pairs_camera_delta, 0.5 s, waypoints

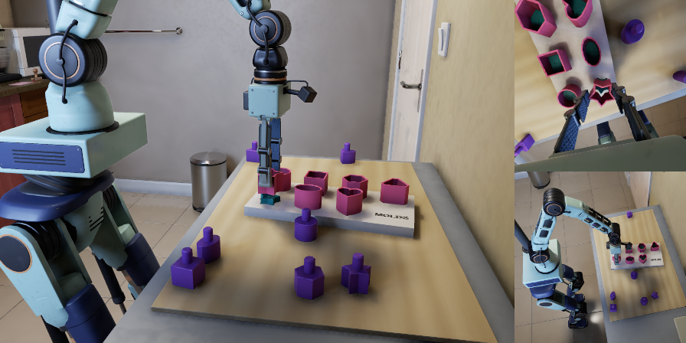R 26 1 913, 0 95 33, -31 31 -90, 50. Base. Camera 1251, -1 -95 -33

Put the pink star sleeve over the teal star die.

position x=+0 y=+6 z=+3 rotation rx=+0.0 ry=+0.6 rz=-0.4 grip=-9 | base forward=+0 left=+0 turn_left=+0.0
